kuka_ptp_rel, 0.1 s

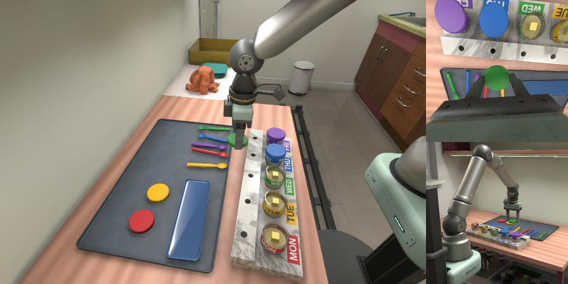R joints 9 27 5 105 -3 48 -7, 539 -43 116, 1 0 -100, -8 100 0, 58. Torso joints 475. Base. Camera 549 442 491, 10 -77 -63, -99 -13 1

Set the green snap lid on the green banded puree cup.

PTP_REL {A1 -1.23, A2 -2.74, A3 0.34, A4 3.64, A5 0.12, A6 -0.91, A7 1.60}
GRIP(54.0)
